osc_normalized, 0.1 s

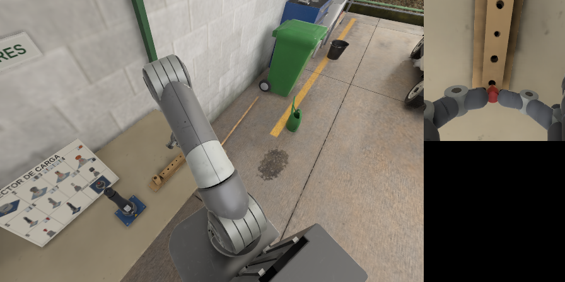R 593 -87 65, 4 2 -100, 93 37 4, 10, tips 0 -19 157, 30 101 175, 0 14 159, -30 96 175. Base. Camera 2 114 943, 50 -34 -80, -57 -82 0

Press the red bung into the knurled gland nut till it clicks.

[-0.020, 0.074, 0.110, -0.005, 0.001, -0.007, 1.00, 0.000, 0.000, 0.000, 0.000, 0.000, 0.000, 0.000, 0.000, 0.000, 0.000, 0.000, 0.000, 0.000, 0.000, 0.000]
